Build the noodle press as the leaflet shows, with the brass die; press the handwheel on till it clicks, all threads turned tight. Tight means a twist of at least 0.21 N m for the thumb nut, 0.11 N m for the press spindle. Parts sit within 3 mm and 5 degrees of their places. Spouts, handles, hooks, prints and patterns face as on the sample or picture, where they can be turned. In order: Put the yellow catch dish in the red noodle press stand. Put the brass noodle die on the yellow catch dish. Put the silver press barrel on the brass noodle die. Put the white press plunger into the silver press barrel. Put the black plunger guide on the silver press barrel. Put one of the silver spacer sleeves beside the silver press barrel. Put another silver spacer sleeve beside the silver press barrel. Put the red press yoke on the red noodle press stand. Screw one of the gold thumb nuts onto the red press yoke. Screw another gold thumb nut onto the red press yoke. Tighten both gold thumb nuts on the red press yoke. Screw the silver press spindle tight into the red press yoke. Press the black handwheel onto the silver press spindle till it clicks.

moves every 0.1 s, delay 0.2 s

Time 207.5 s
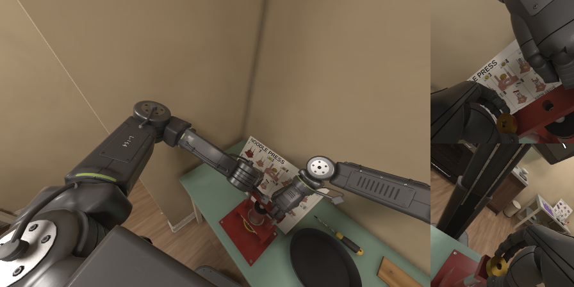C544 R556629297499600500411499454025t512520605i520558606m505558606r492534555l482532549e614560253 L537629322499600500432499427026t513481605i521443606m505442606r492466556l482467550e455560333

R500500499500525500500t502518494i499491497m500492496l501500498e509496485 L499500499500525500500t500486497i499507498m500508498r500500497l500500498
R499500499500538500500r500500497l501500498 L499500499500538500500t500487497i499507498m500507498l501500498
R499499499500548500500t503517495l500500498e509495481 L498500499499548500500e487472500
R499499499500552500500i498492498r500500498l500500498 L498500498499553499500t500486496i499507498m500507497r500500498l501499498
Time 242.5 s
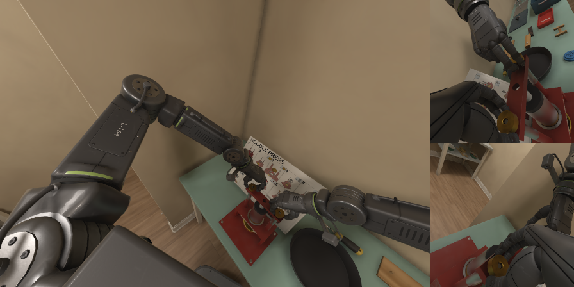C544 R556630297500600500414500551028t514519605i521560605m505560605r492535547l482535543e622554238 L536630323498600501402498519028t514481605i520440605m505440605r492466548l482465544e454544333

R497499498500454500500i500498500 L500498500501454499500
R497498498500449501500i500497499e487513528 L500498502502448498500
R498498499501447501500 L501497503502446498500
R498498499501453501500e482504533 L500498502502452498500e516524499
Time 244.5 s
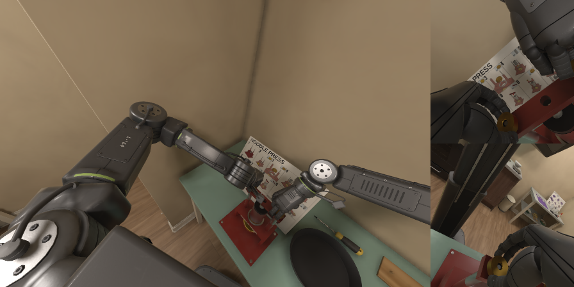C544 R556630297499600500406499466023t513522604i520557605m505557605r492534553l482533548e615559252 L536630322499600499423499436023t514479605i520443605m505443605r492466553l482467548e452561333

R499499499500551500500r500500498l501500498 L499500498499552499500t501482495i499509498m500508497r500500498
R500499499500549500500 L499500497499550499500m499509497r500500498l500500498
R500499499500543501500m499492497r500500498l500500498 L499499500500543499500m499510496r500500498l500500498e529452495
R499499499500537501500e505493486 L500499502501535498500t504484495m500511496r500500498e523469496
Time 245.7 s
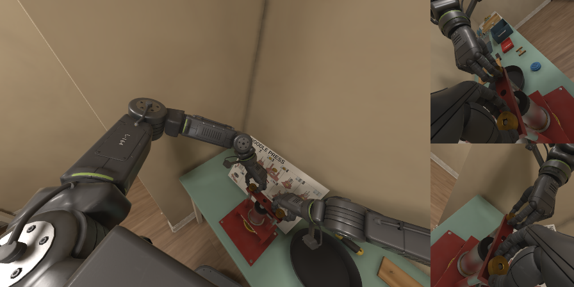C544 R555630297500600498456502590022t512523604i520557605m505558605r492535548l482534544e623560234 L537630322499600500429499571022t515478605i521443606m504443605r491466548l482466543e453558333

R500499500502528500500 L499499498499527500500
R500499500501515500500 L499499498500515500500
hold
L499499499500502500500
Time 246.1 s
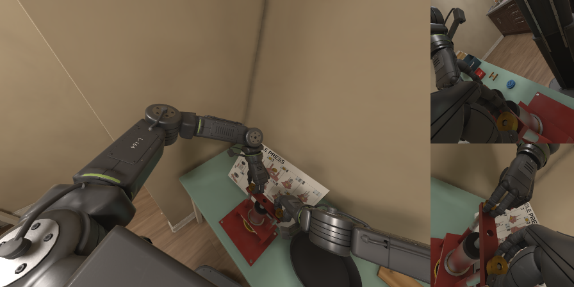C544 R555630297499600500500500600022t513522605i520557605m505557605r492535548l482534544e621569236 L536630322500600499466500594022t514478605i520443605m504443606r491465547l482465543e462562332

hold
hold
R500499499500495500500t501509498i499495499m500496499 L499499499500495500500t499490498i499505499m501505498
R500499499500488500500t500501500i500499500m500499500 L499499499500488500500t500499500i500501500m500501500
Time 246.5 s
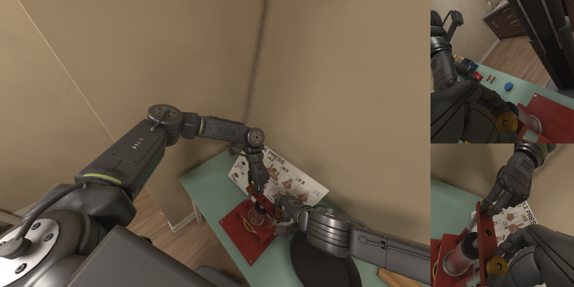C544 R556630297499600500503500600022t514522605i520557605m505557605r492535548l482534544e620570237 L536630322500600499469501595022t514478605i520443605m504443606r491465547l482465543e464562332

R500499499500474500500t500499500i500501500m500501500 L499499499500474500500t500501500i500499500m500499500e480495502
R499499499500461499500t499499500i500502500m500502500 L499499499501461500500t500501500i500498500m500498500
R499500498500451500500t499498500i500502500m500503500 L499499499501452500500t501502500i500498500m500498500e470482503
R499500498501448500500 L499499499500448500500i500498500
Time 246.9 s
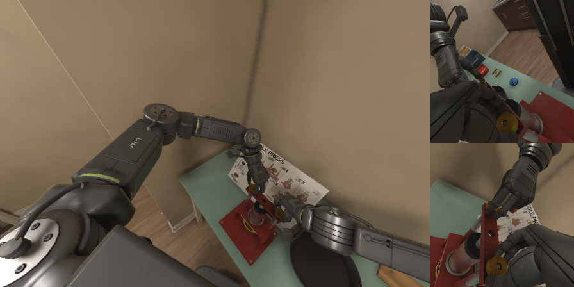C544 R556630297499600500486500599026t514520605i520558605m505558605r492535548l482534544e621569235 L536630322499600500453500588026t513480605i520442606m504442606r491465547l482465543e461562332

R499498499501448501500e500459513 L499499498500448499500
R500497501501451501500e495460520 L499498499500450499500e494459499
R501497502502457501500i500499500e493475518 L499498498500455499500e508454497
R501498503502462501500m500499499 L499498497499461499500m500499500r500500501l500500501e512463496
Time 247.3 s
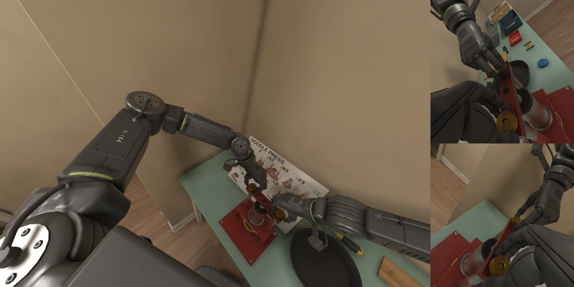C544 R555630296500600498434501575030t514518605i520560606m504561605r492535548l482534544e623559234 L536630323498600501413498549029t514482605i520439606m504440606r491465547l482465543e452554333

R500498501501466501500 L499498495498467499500e498493499
R498499499501465501500m500499500 L500498495498467499500i499501500e482525502
R497498499500459501500 L500499498500460499500t499500500r500500502l500500501e476546503
R497498499500453500500m500499500 L500499502501452499500r500501502
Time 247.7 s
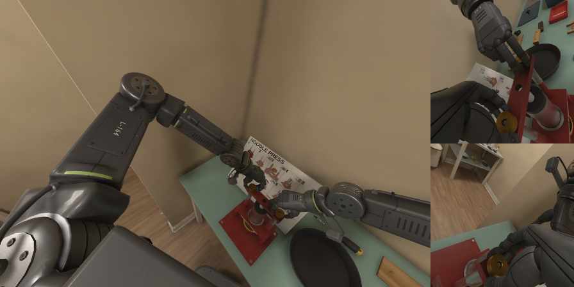C544 R556630298500600500409500541029t514518605i521561606m505560605r492535548l482534544e621553239 L536630322498600500400498508030t514482605i520439606m504440606r492465548l481465543e453543333

R498498499500448501500i499498499m500498500 L500498503502446498500r500501502l500500501
R498499499501449501500m500499500 L500498503502447498500e510532499
R499499499501456501500e483505531 L500498501502454498500m500502499r500500501e517517500
R499499499500466501500i501500500 L500498500501465499500m500501499l500501501
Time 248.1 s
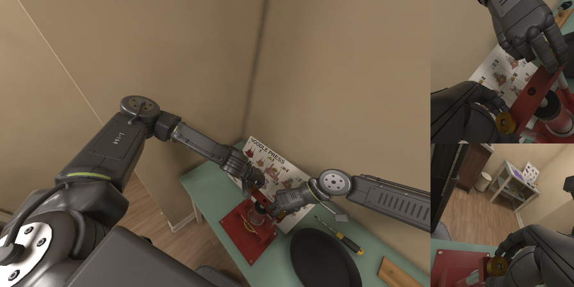C544 R556629297500600500401500490028t514518605i520559605m504559605r492535548l482534544e619558245 L536630322498600499409498458030t513482605i520440606m505439606r492466550l481465544e448557333

R499499499500479500500 L500499499501479500500r500500502
Ll501502503
Rr500500501l500500501 Lm501500500r500500503l501501502
Ri499501500r500498502l500499503 Lr500500502
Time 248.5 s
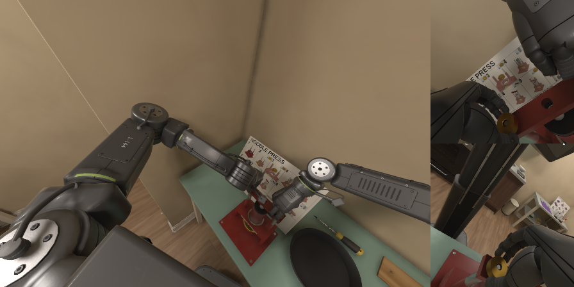C544 R555630297499600500411499455028t514518605i521559605m504559605r492535548l482534544e614559253 L536630322500600499431499428029t513482605i520440606m505440605r492466551l481466546e453562333

Rt499500499m501501500r500499505 Lr500500502l500500501
Rt499503499i499500500m501499500r500500507l500499505 Lt499498499i500503499m500501500r500500502l500501503
Rt499506499i500496500m501495500 Lt499494499i500507499m500505500
R500500499500501500500t500505500 Lt500495500i500506500
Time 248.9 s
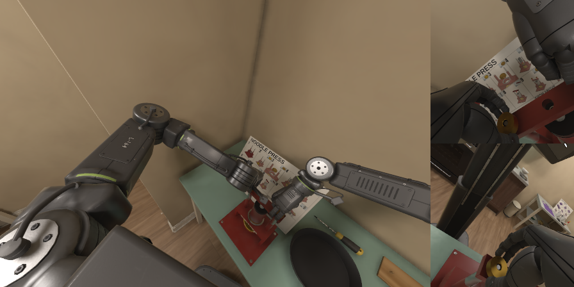C544 R556630297499600500411499454028t513519605i520560605m505560605r492533551l482533547e614559254 L536630322499600500432499427029t513482605i520440606m505440605r492466554l482467548e454562333

R499500499500502500500t500499500i500499500m499500500 L499499499500502500500t500499500i501500500m499500500
R499500499500504500500t500505499i499499500m499498499r500500499 L499500499500504500500t501493499i500502499m500502499r500500499l501500499
R500500499500512500500t501512497i499496499m500495498r500500497l500501498 L499500499500512500500t501487497i499505498m500505498r500500497l501500498
R500499499500522500500t501517495i499493498m500492497l501500498e508496486 L499500499500522500500t501483495i498508498m500508497e488490501
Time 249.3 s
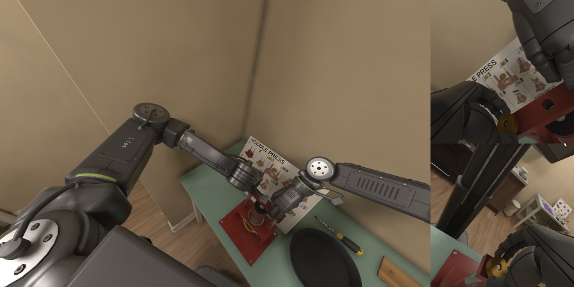C544 R556630297499600500411499455026t513519605i520558605m505558606r492534556l482533550e614559254 L536630322499600500431499427026t513480605i520442606m505442605r492466555l482467550e454562333

R500499499500535500500r500500497l501501498 L499499499500535499500t501484495l501500498
R499499499500546500500t502516496i499492498m500491497l501501498 L499500499499546500500t500484495i499509498m500508497r500500498l501500498
R499499499500551500500r500500498l500500498e515487471 L499500499499551500500r500500498e496466500
R499499499500551500500r500500498l500500498 L499500498499552499500r500500498l500500498
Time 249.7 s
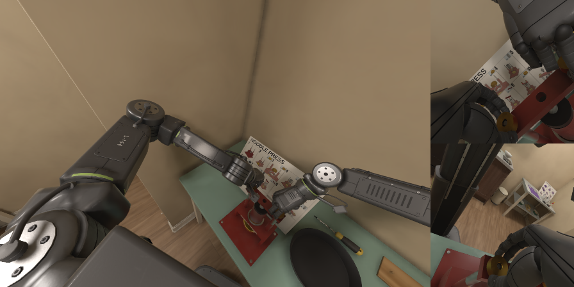C544 R556630297500600500402500480023t512522604i520558605m505557605r492534552l483533547e616559250 L536630322499600500414499448023t514478604i519443605m505443605r492466553l483467548e450560333

R500499499500548501500r500500498l500500498 L499499498499548499500r500500498l500500498
R499499498500541501500e506488484 L499498500500540498500e525459496
R499499498500536501500r500500498l500500498e505497486 L501498502501534498500t504486496m500511497r500500498l500499498e517476497
R499499498500532501500 L501498502501530498500e489530503
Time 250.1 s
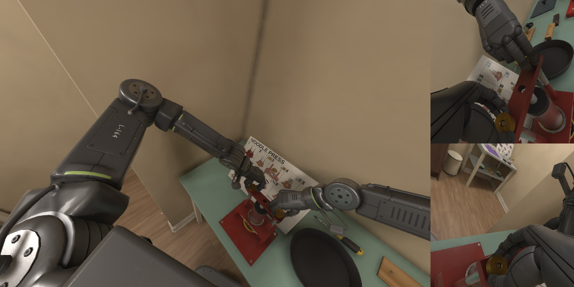C544 R556630297500600500406501535023t513522604i520558605m506557605r492534550l482534545e621554241 L536630321498600499400498503022t510477604i520443605m505441605r492466550l483467545e451547333

R498499498500533500500 L501499500500533499500
R498500498500540500500r499501499l500501499 L498499500499541499500t500483496m500507498r500499499l500499499
R499500499500549500500 L498499500499550499500e505547500
R500500499501556500500t505516496 L499499499499556499500
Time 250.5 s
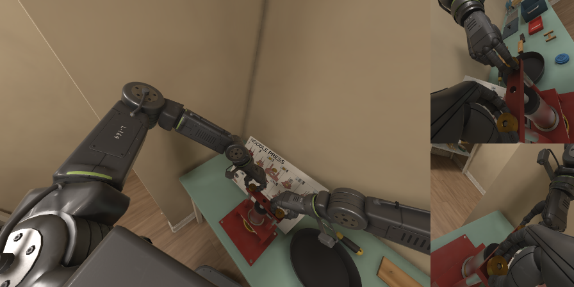C544 R556630297500600499426501567023t511522604i520558605m506558605r492534548l482534543e622554237 L537630322498600500408498538023t515479604i520444605m505444605r492466548l482466544e452548333

R500499500502558500500 L499499498499557499500
R500499501502551500500t507515496m499489496r500501499 L499499498498549499500t498485495r499499499l500499500e536515497
R500499500502539500500 L499499498499538499500
R500499500501524500500 L499499498499523500500
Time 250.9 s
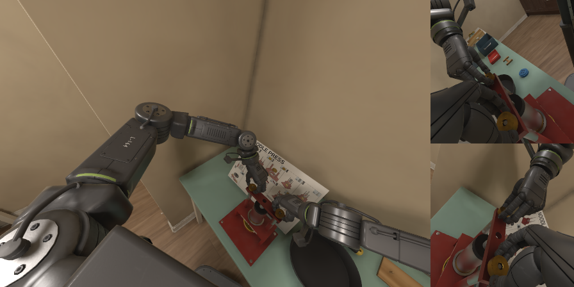C544 R555630297500600499475501597023t510523604i520558605m506558605r491535548l482535543e622564234 L536630322499600500445499583023t515478604i520443605m506443605r492465548l482466543e456561333

Rm500491497r500501500 L499499499500512500500
hold
hold
hold
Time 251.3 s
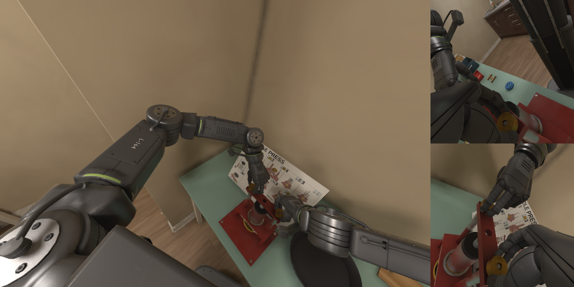C544 R555630297499600500502500600023t513522604i520558605m505557605r492536547l482535543e620570237 L536630322500600499468501595023t514479604i520443605m506443605r491465547l482465543e463563332

hold
Lt498484495r500499500
hold
R499499500
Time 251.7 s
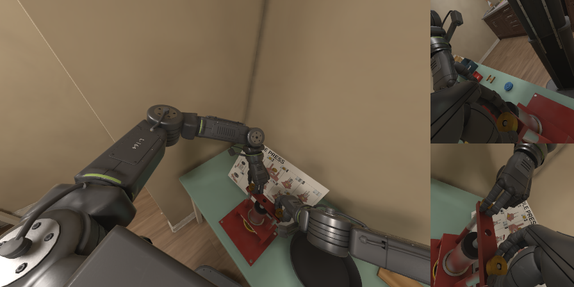C544 R556630297499600500503500600023t513522604i520558605m505557605r492536547l482535543e620570237 L536630322500600500469500595023t514479604i520443605m506443605r491465547l482465543e463563332

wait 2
Rt502511497i499495499m500495498 Lt499490497i499506498m500505498
Rt501503500i500499500m500499500 Lt500498500i500501500m500501500
Rt500499500i500501500m500501500 Lt500501500i500499500m500499500
Rt500499500i500502500m500502500 Lt500501500i500498500m500499500
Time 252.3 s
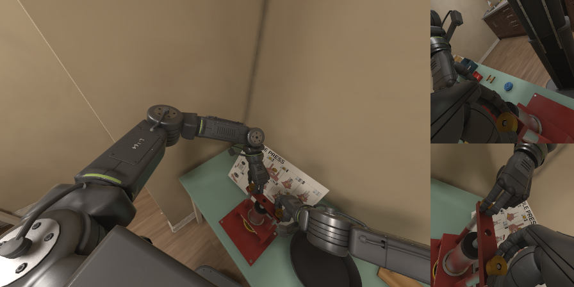C544 R556630298499600500503500600024t513521605i520558605m505557605r492536547l482535543e620570237 L536630322500600500469500595024t513479604i520443605m506442605r491464547l482465543e463563332

Rt500499500i500502500m500502500 L499499499t500501500i500498500m500498500
Rt500498500i500503500m500503500 Lt500502500i500498500m500497500
Ri500501500 Li500498500
hold
R499499499500497500500r500500501l500499502 L499499499500497500500t499501500i500499500r500500502l500500502
R499499499500488500500r500500503l500499504 L499499499500488500500r500502505l500502504e492496501
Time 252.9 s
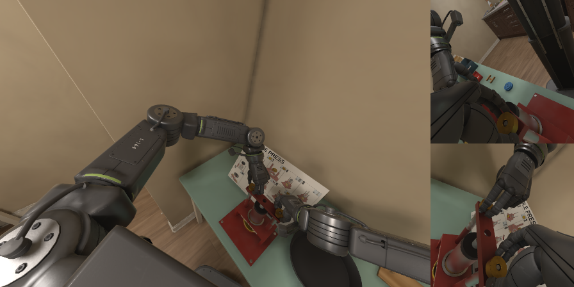C544 R556629298499600500503500600030t512518605i520561605m505561605r492536547l482535543e620570237 L536630322500600500469500595030t514482604i520440606m506439606r491464547l482465543e463563332

R499499499500478500500i500501500r500499503 L499499499500478500500r500501503l500501503
R499499499501471500500r500498505 L499500499500471500500r500502503l501502504
R499500499501469500500r500499503l501499503 L498500499500468500500r500502503e477492502
R500499499501468500500r500500503 L498499499500467500500
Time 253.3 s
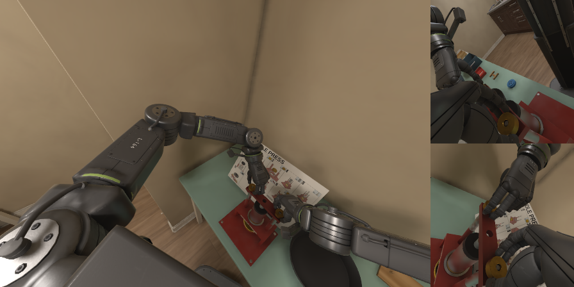C544 R555630298499600500492500600031t512517605i520561605m505561605r492536550l482534546e621569236 L536630322499600500459500591031t513483604i520439606m506438606r491465551l481466546e461562332

R499500499500467500500r500500502 L499499499500467500500r500500502l500500502
R500499499500467500500l500500501e501474505 L499499499500468499500e485482502
R500499500500467500500r500500501l500500501 L499499499500468499500r500499501
R500498500501468500500r500500501 L499499499500467500500
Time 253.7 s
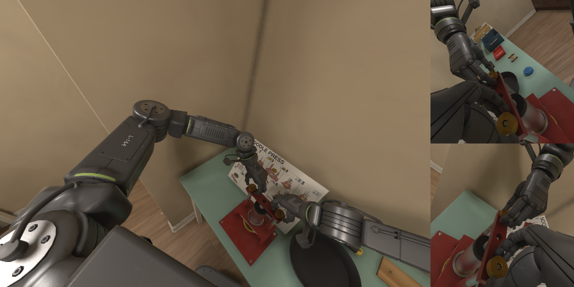C544 R555630297500600500457500590031t512517605i520562605m505561605r492535554l482533549e623564233 L536631322499600500429499571031t513483604i520439606m506438606r491467554l482467549e454559333

R500498500501468500500 L499499499500467500500r500500501
R500499500501468500500r500499501e496487514 L499499499500467500500e511462497
R500499500501468500500 L499499498500467500500e513465496
R499499500500467500500 L499498496499468500500e503486498
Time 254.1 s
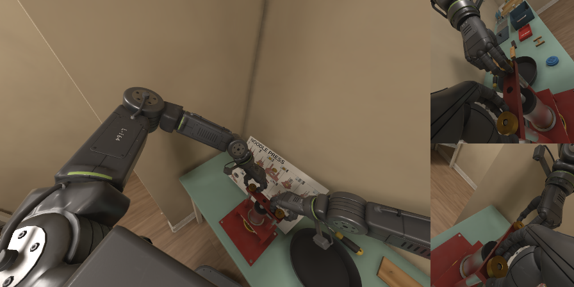C544 R556630297500600500427500569031t512517605i520562605m505561605r492534555l482533550e622554236 L537630322499600500409499540031t513483604i520439606m506438606r492466555l482467550e452550333

R498499499500467501500 L499498496499468499500
R497498499500466501500 L499499498500467499500
R496498499500469501500 L500499501501469498500
R497498499501479501500 L500498502501478498500
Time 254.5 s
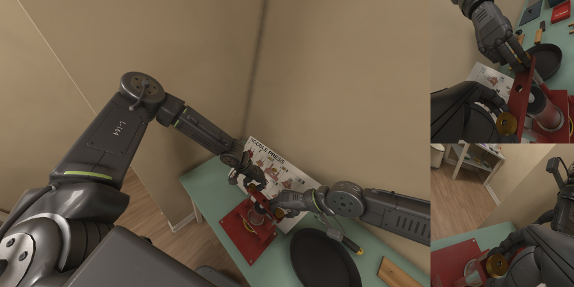C544 R556630298500600500408500539032t512517605i520562605m505561605r492533556l482533550e621554240 L536630322498600499400498506031t513483604i520439606m506438606r492467556l482467550e452543333

hold
hold
hold
R500500499500499500500
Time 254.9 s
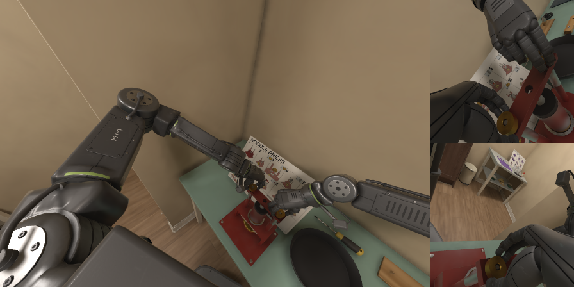C544 R556629297499600500401499513031t512517605i520562605m505561605r492533556l482533550e620557242 L536630322499600499402499479031t513483604i520439606m506438606r492467556l482467550e448552333

hold
hold
hold
Rt500502500i500499500m500499500 Lt500499500i500502500m500502500
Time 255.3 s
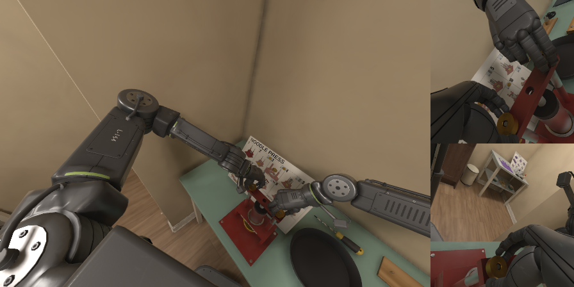C544 R556629298499600500401499511031t512517605i520562605m505561605r492533556l482533550e620558242 L536629322500600500402500478031t513483604i520439606m506438606r492467556l482467550e448552333

Rt500506500i500495500m500495500 Lt500495500i500506500m500506500
hold
Rt500503500i500495500m500495500 Lt500496500i500506500m500506500
Rt500504499i500499500m500498499 Lt501491498i499506498m500505498r500500499
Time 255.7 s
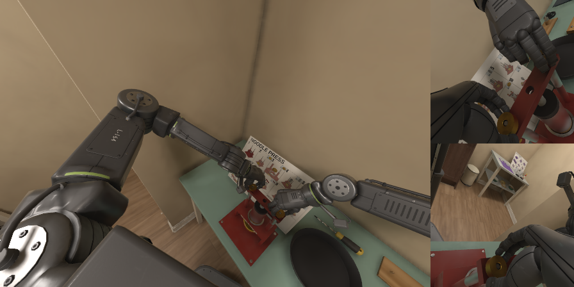C544 R556629298499600500401499511028t513519605i520560605m505560605r492533556l482533550e620558242 L536629322500600500402500478028t513481604i520441606m506441606r492467556l482467550e448552333

Rt502519495i499492498m499492497r500501498l500500499 Lt502477493i498512496m499511495r500500498l501500498
Rt504532487i498485495m499486493r500500497l501500498 Lt504465485i497518493m499517492r500500497
Rt505537482i497481494m499482492 Lt504465484i497519493m499517492l501500498
Ri497482493r500500498l501500498 Lt504473489i498514495m499512494r500500498l501500498
Rt506536482i497481493m500482492r500500498l500500498 Lt504475491m499512495r500500498
Rr500500498l500500498 Li498514496r500500498l500500498
Rt506536482r500500498l500500498 Lr500500498l500500498
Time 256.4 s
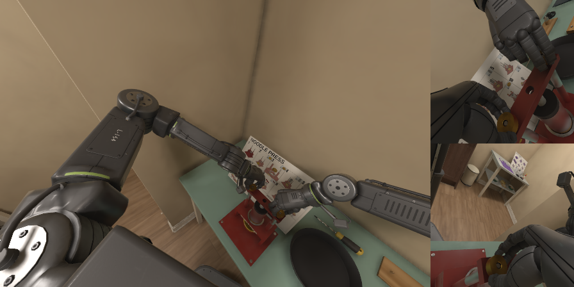C544 R556629298499600500401499511021t512523604i520557605m505556605r492534552l483533547e620558242 L536630322500600500402500478022t512479604i521444605m505444605r492467552l483467547e448552333

hold
R499499498500507500500r500500498l500501498 L499499499500506500500r500500498l500500498
R499499498500515500500 L499499498500514500500
R499499498500522500500e503490493 L499499498500522500500
R498499499500526500500r500501498l500501499 L499499498500526500500e513478499
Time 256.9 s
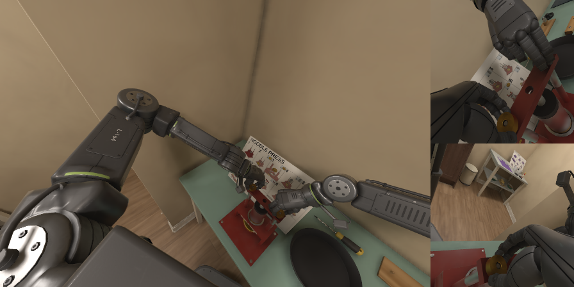C544 R556629297499600500401499515021t511523604i520557605m506557605r492534550l482533544e620558242 L536630322500600499402499481022t513479604i521444606m505444605r492467549l482467545e448552333

R499499499500528500500 L499499499500527500500t503472488i497516494m500513494r500499499l500499499e509488499
R499499499500528500500 L499499499500527500500t503469486i497518493m500515493e500508501
R499499499500522500500t512535482m498480491r499501499l500501499e500491498 L499499499500521499500t504466484i497519492m500517492
L499499499500513499500t503466484r500499499l500499499
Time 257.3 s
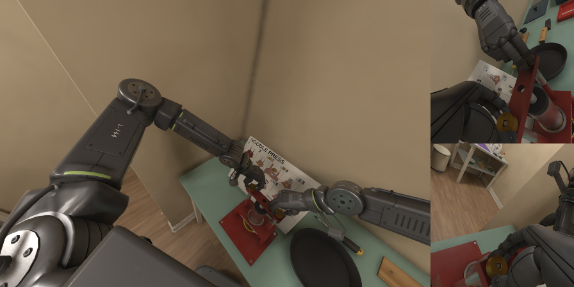C544 R556630297499600500409499542020t507524604i520557605m507557605r492534548l482534543e621554239 L536630322499600499400499509021t514478604i520444605m504444605r492466548l482466544e451546333

Rt515535482r500501500
R499499499 Lm500516493
Rt517536482r500501500
Lt501466484r499499500
